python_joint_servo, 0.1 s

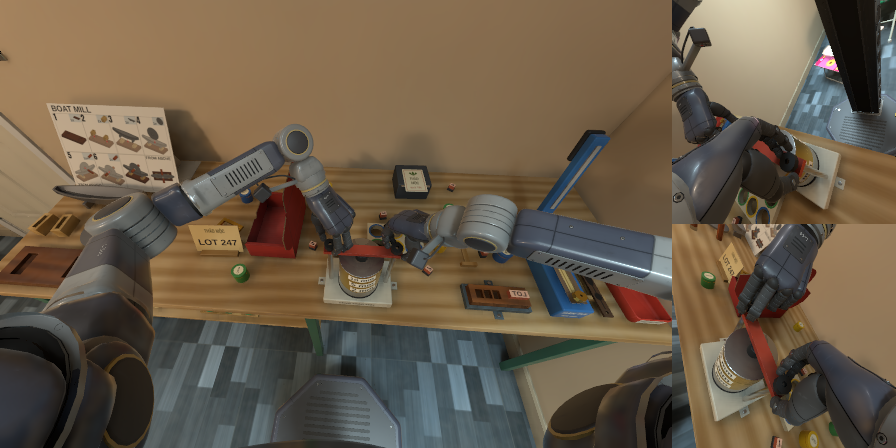R joints 56 88 -104 118 62 -46 33, 426 -113 209, 0 -1 -100, 76 65 0, 30, tips 15 24 124, 24 70 126, 5 70 126, -10 43 57, -22 42 51. L joints 26 71 -78 77 105 -91 -80, 430 42 212, 0 0 -100, 64 77 0, 30, tips 16 -23 124, 25 -69 126, 6 -67 126, -10 -42 57, -22 -41 51. Torso joints 640. Base. Camera 109 5 713, 60 5 -80, 8 -100 0
right.servo_j([0.972, 1.535, -1.817, 2.065, 1.074, -0.802, 0.576])
right.gripper.move(0.030)
right.move_thumb(0.015, 0.024, 0.124)
right.move_index(0.024, 0.070, 0.126)
right.move_middle(0.005, 0.070, 0.126)
right.move_ring(-0.010, 0.043, 0.057)
right.move_little(-0.022, 0.042, 0.051)
left.servo_j([0.461, 1.238, -1.365, 1.345, 1.839, -1.581, -1.399])
left.gripper.move(0.030)
left.move_thumb(0.016, -0.023, 0.124)
left.move_index(0.025, -0.069, 0.126)
left.move_middle(0.006, -0.067, 0.126)
left.move_ring(-0.010, -0.042, 0.057)
left.move_little(-0.022, -0.041, 0.051)
torso.move(0.640)
base.move(0.000, 0.000, 0.000)

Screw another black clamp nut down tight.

right.servo_j([0.980, 1.595, -1.836, 1.966, 1.466, -0.668, 0.021])
right.gripper.move(0.035)
right.move_thumb(0.015, 0.022, 0.124)
right.move_index(0.024, 0.072, 0.125)
right.move_middle(0.006, 0.073, 0.125)
right.move_ring(-0.010, 0.041, 0.064)
right.move_little(-0.021, 0.040, 0.057)
left.servo_j([0.561, 1.196, -1.368, 1.473, 1.760, -1.443, -1.139])
left.gripper.move(0.034)
left.move_thumb(0.015, -0.022, 0.124)
left.move_index(0.024, -0.072, 0.125)
left.move_middle(0.006, -0.070, 0.126)
left.move_ring(-0.010, -0.040, 0.064)
left.move_little(-0.022, -0.039, 0.056)
